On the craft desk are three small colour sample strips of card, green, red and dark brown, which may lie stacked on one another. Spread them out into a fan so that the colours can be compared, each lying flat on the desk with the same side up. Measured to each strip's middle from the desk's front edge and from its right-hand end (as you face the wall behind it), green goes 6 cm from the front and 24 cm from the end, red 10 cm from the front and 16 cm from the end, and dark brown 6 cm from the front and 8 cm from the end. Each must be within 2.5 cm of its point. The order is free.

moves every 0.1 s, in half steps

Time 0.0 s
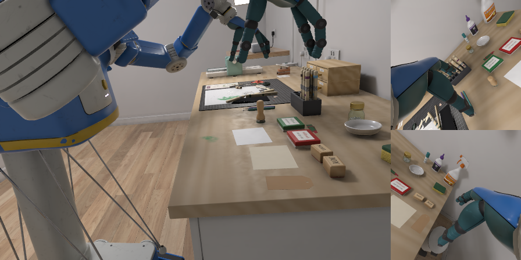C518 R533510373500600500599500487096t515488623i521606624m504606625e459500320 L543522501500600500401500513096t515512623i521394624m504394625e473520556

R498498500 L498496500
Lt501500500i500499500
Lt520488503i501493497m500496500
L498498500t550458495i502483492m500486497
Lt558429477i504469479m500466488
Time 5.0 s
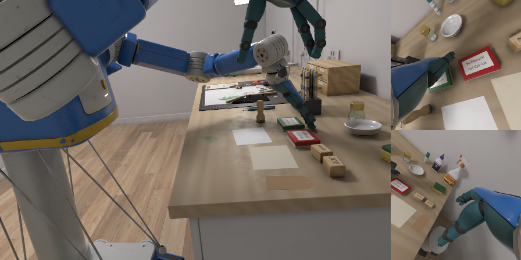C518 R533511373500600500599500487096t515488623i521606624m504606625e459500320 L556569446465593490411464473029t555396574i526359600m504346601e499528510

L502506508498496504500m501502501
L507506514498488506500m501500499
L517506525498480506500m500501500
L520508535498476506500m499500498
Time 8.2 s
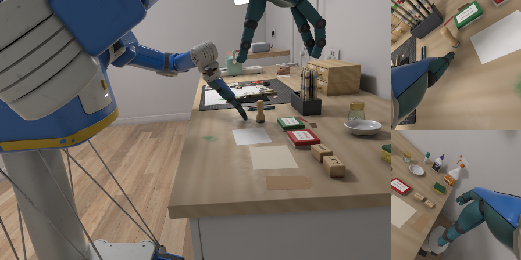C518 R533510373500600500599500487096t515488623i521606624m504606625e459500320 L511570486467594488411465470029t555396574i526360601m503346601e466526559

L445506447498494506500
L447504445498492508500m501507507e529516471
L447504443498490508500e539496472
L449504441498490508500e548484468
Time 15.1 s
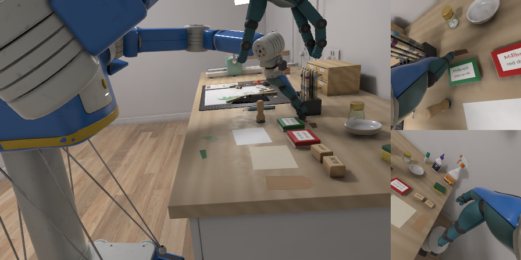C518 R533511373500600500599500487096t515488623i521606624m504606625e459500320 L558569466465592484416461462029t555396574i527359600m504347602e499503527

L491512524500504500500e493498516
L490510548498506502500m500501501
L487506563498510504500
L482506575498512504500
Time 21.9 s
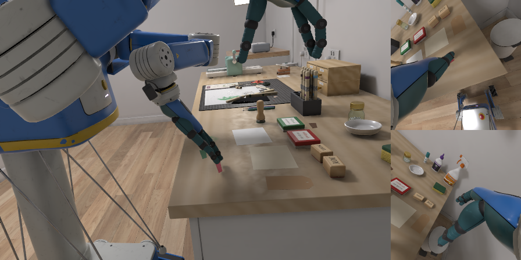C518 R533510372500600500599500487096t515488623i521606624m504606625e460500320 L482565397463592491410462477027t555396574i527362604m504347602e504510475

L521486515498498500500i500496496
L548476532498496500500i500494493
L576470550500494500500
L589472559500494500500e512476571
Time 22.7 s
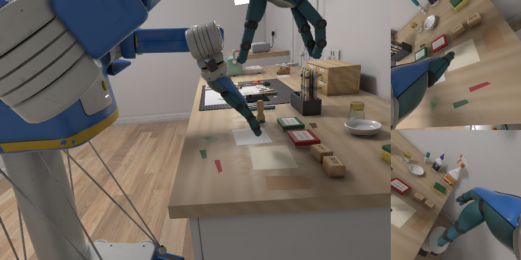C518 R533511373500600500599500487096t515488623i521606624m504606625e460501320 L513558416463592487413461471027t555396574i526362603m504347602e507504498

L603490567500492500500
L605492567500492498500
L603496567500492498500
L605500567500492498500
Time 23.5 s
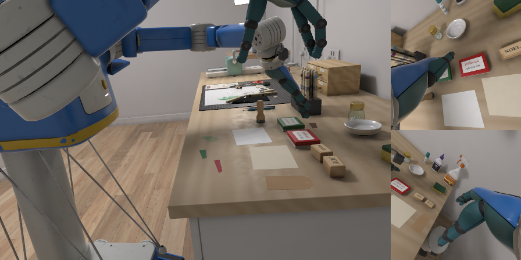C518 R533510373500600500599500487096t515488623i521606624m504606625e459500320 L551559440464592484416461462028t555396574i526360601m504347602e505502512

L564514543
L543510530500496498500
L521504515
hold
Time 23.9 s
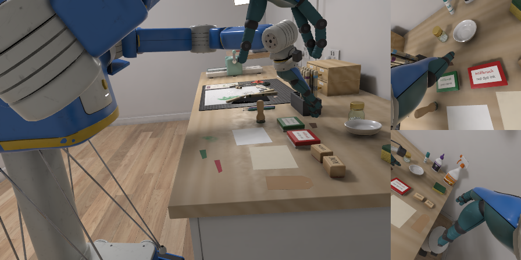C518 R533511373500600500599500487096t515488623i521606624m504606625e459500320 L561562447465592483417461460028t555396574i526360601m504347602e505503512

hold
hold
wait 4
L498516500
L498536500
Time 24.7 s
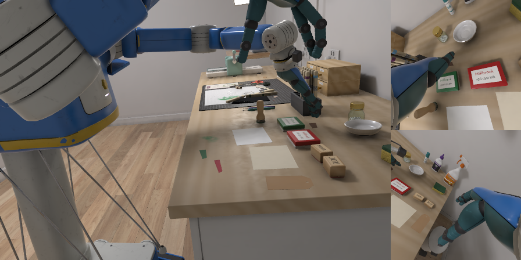C518 R533510373500600500599500487096t515488623i521606624m504606625e459500320 L561562447466592483417462460028t555396574i526360601m504347602e505504511

L496548502
L498540502
L500524506500494500500
L501510514500488500500
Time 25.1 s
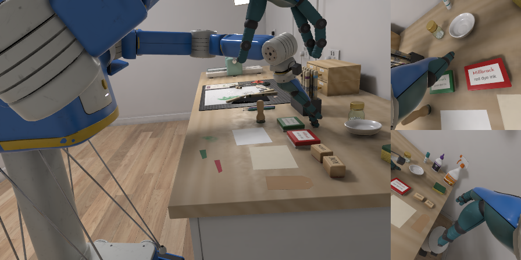C518 R533510373500600500599500487096t515488623i521606624m504606625e459500320 L562570447467593483417463459029t555396574i526360601m504345599e504508511

L503508528500482502500m500502503
L502506542498478504500e497498520
L495504554498480504500m499504505
L487502561498484504500m499504505
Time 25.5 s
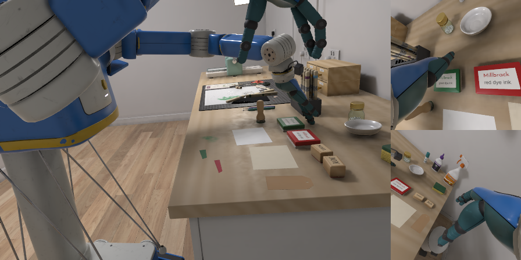C518 R533511372500600500599500487096t515488623i521606624m504606625e459500320 L562570452469593480421464450030t555396574i526360601m505343597e503507515

L481504565498490504500m499504505
L477504569m499505506
L476504571498500506500
L476504575498502506500m498506507
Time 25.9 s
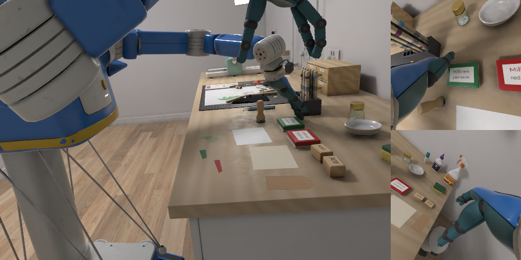C518 R533510372500600500599500487096t515488623i521606624m504606625e459500320 L559570464471593478424464446030t555396574i526359601m505344599e499507527

L480504577498506506500
L480506577498508506500m498506507
L478506571498508506500m498506507e467490554
L473506563498508506500e467488550
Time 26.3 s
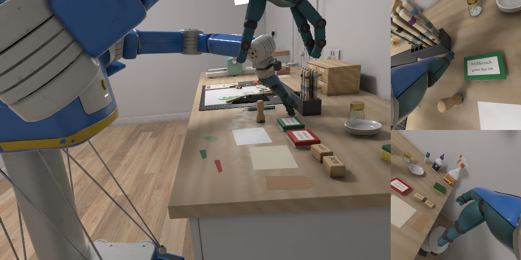C518 R533510373500600500599500487096t515488623i521606624m504606625e459500320 L556570480470593480421464449029t555396574i526359601m504346601e493505538

L465506554496510506500
L459506550496510506500m499506506
L452506544498510506500
L446506537498508508500m499505505
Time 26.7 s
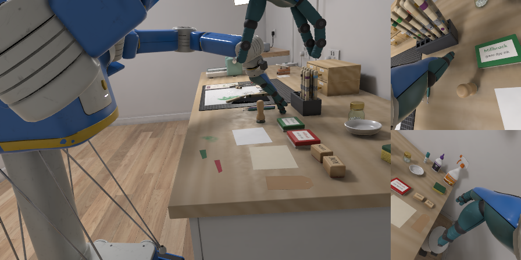C518 R533510373500600500599500487096t515488623i521606624m504606625e460500320 L550570488470594482418465454029t555396574i526359601m504347602e486502548

L440508531498508508500m499505505
L437506527498508508500
L433506519498508506500
L433506511496506506500
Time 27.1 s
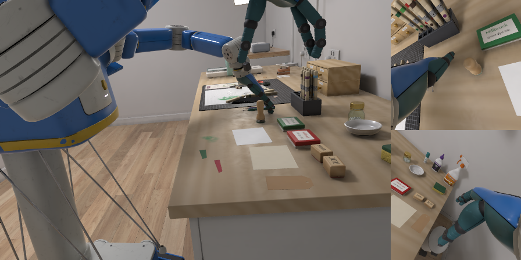C518 R533510373500600500599500487096t515488623i521606624m504606625e460500320 L539570494468594485416465459029t555396574i526359601m504347602e478500555

L434506501496506508500
L436506495498504508500
L437506485498504508500
L437506477e492494506
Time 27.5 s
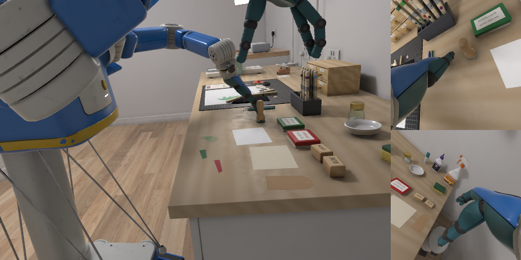C518 R533510373500600500599500487096t515488623i521606624m504606625e460500320 L526570493468594486414465462029t555396574i526359601m503346601e474498559

L436506467498502508500m501506506
L438506463498502508500
L438506457m501506507
L438506455m501507507
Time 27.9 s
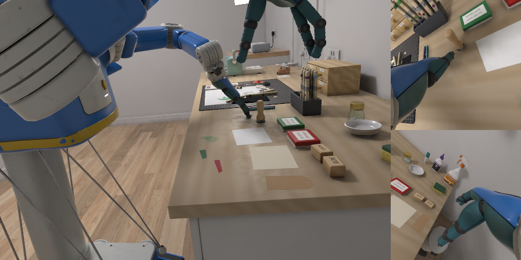C518 R533510373500600500599500487096t515488623i521606624m504606625e460500320 L516570486467594486414465464029t555396574i526359600m504346601e474498559

L440506451m501507507
L442506451
L443506447m501507508
L445506447
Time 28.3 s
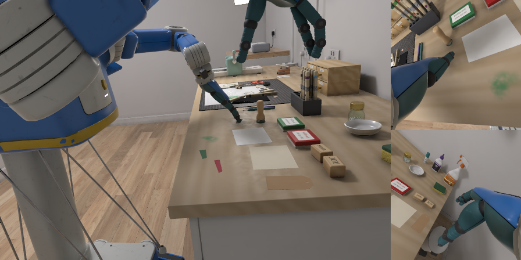C518 R533510373500600500599500487096t515488623i521606624m504606625e460500320 L505570477468594486414465463029t555396574i526359600m504347601e479502555

L447506445
L449506445m501507508e536524462
L451506441e540522454
L455504440m502507508e541526448
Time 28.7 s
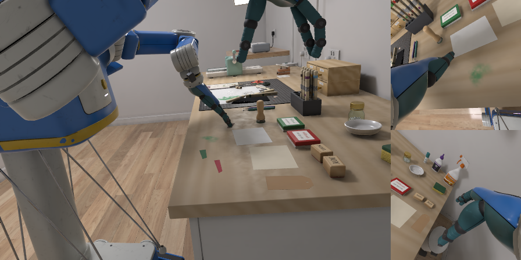C518 R533510373500600500599500487096t515488623i521606624m504606625e460500320 L497570466468594486414465463029t555396574i526359600m504346602e486506547

L459506436m502506507
L465506434498502508500m502507508
L471506434m501508508
L473504433496504508500m501509509
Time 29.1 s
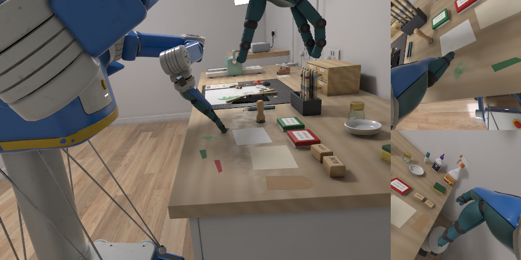C518 R533510373500600500599500487096t515488623i521606624m504606625e460500320 L491570455467594486414465464029t555396574i526359600m504345601e495511534

L477504433496504508500
L479506431m501507507
L483506431498504508500
L485506431e523496431
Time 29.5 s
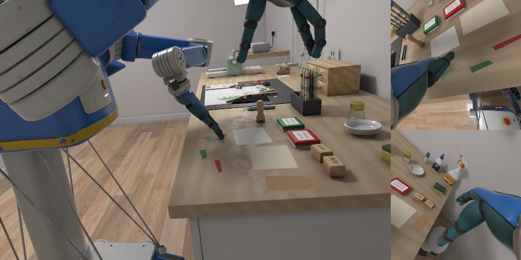C518 R533510373500600500599500487096t515488623i521606624m504606625e460500320 L488570441467594487413465465029t555396574i526359600m504347602e501515519

L489506431496506508500e521480433
L491506431496506506500i500500499m502507507e517484435
L497506432
L501504432496504508500i500500499
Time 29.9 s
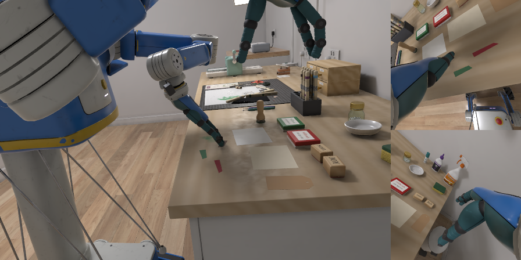C518 R533510373500600500599500487096t515488623i521606624m504606625e460500320 L487570429467594488412465468028t555396574i526360602m504347602e505512504

L505504434496506508500i501496495
L509504436496506508500
L511506434496506508500
L513506435498506508500i500496495m503506506
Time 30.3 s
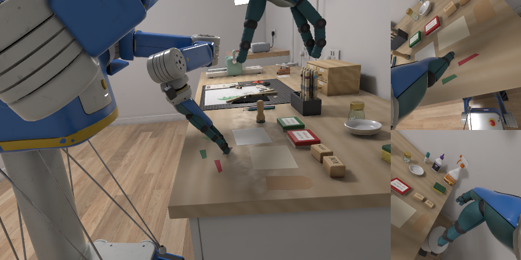C518 R533510373500600500599500487096t515488623i521606624m504606625e460500320 L489570414466593489411464470028t555396574i527360601m504347602e505512492

L511506434498506506500
L511506436496506506500
L507504436496506508500m502506507
L503504434496506508500e491500447
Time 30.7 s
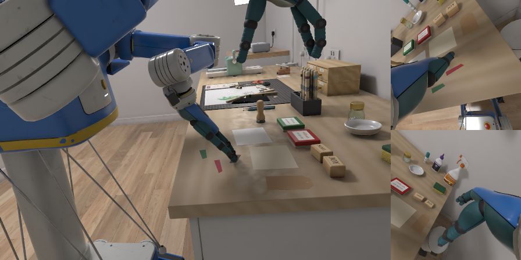C518 R533510372500600500599500487096t515488623i521606624m504606625e460500320 L492570403466594490410465473028t555396574i526359601m505347602e504512481

L497504434496506508500m502506507
L493506434496506506500
L487506437498506506500
L481506439498506506500m501506506
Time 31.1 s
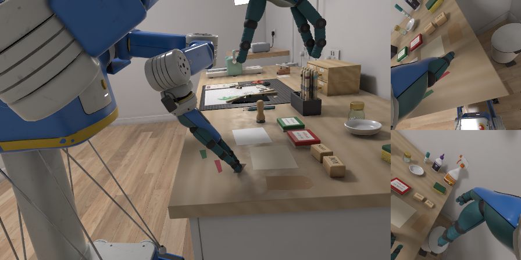C518 R533510373500600500599500487096t515488623i521606624m504606625e460500320 L491570389466594492409465476029t555396574i526359600m505346602e502511469

L477504445498506508500
L472504453496506508500
L466504464
L457504474496506506500
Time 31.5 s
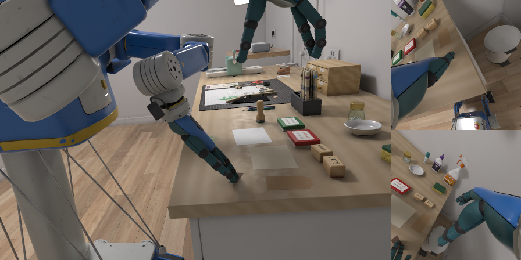C518 R533510372500600500599500487096t515488623i521606624m504606625e460500320 L487570379465593492409464479029t555396574i526359600m505346601e498511460

L451504486498506506500
L446504495498506508500m500507507
L444504505498504508500e496504494
L441504513498506508500e500492496
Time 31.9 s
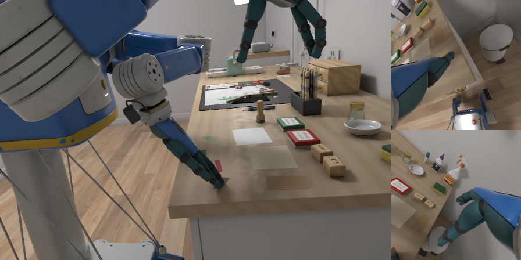C518 R533510372500600500599500487096t515488623i521606624m504606625e460500320 L478570378465593493408464483029t555396574i526359600m506346601e496511456

L449504513m499507508e502486498
L463500512e502490500
L480482509m498507508e504486502
L490466505
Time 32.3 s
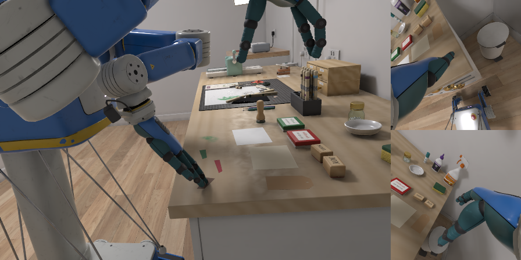C518 R533510372500600500599500487096t515488623i521606624m504606625e460500320 L471569379464593494408464485027t555396574i526359600m505349605e497507455

L496470504
L498482504m500497497
Lm500494494
L498496502m500494494
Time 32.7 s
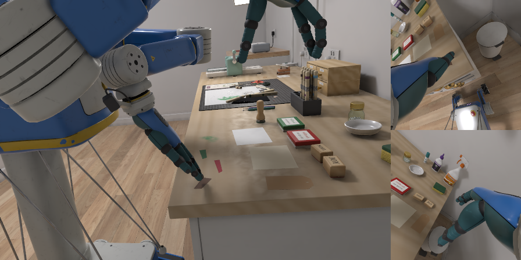C518 R533510372500600500599500487096t515488623i521606624m504606625e460500320 L470565380462592493409462485027t555396574i526359600m504350606e497506456

hold
L500482508500502500500m500499498e504478502
L501454518500506498500m500498497e511448513
L504430536500508498500e519420527
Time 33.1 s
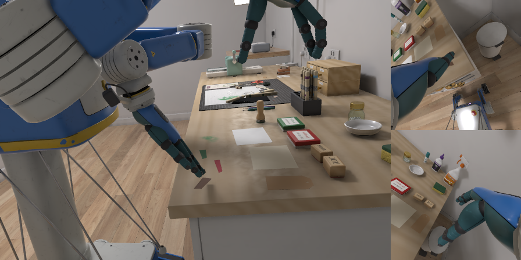C518 R533511372500600500599500487096t515488623i521606624m504606625e460500320 L470562381462592494409462486028t555396574i526359600m504348604e498502457

L509418557500506500500m500499498e522412547
L514418577500506500500
L517428591500508500500
L521440597502508502500
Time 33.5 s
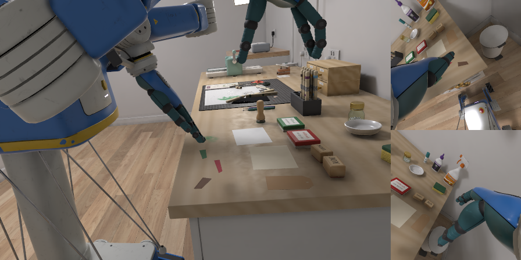C518 R533511372500600500599500487096t515488623i521606624m504606625e460500320 L473547394463593495408462491027t555396574i526359600m504350606e503488470

L523452599502508502500
L519464591502508500500i500501500
L514476575502508500500
L509486551
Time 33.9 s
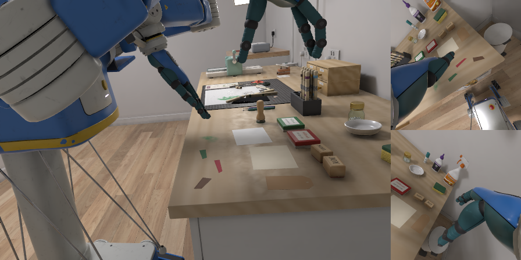C518 R533510373500600500599500487096t515488623i521606624m504606625e460500320 L477540412462592498408462495026t555396574i526362603m504350606e506485488

L503492524500502500500i501495494
hold
L498498500
hold
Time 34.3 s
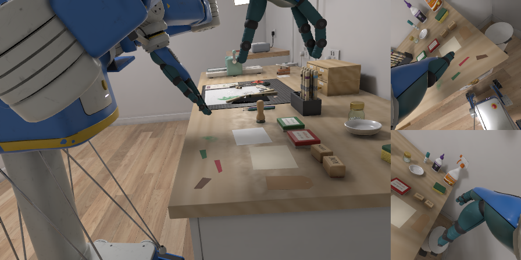C518 R533510372500600500599500487096t515488623i521606624m504606625e460500320 L477539414462592498408462496027t555396574i527360601m504350606e506485491

Li500497496
hold
hold
hold
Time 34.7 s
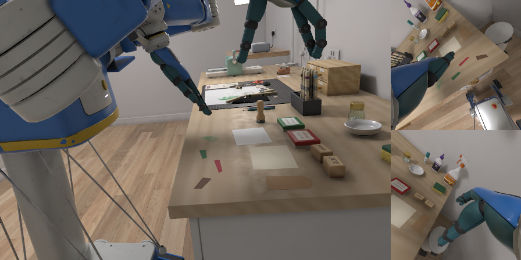C518 R533511372500600500599500487096t515488623i521606624m504606625e460500320 L478539414462592498408462496027t555396574i526359601m504350606e506485491

hold
hold
hold
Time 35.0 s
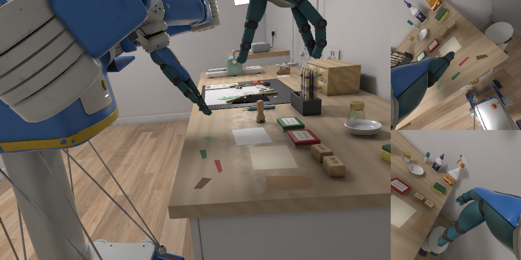C518 R533511372500600500599500487096t515488623i521606624m504606625e460500320 L478539414462592498408462496027t555396574i526359601m504350606e506485491

hold
hold
hold
hold
hold
hold
hold
hold
hold
hold
hold
hold
hold
hold
hold
hold
hold
hold
hold
hold
hold
hold
hold
hold
hold
hold
hold
hold
hold
hold
hold
hold
hold
hold
hold
hold
hold
hold
hold
hold
hold
hold
hold
hold
Li500501500
hold
hold
Li501495494
hold
hold
hold
Li500497496
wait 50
Li500501500
hold
hold
Li501495494
hold
hold
Li500496495
hold
hold
hold
hold
hold
hold
hold
hold
hold
hold
hold
hold
hold
hold
hold
hold
hold
Lm500497496
Li500501500
hold
hold
Li501495494
hold
hold
hold
Li500497496
done
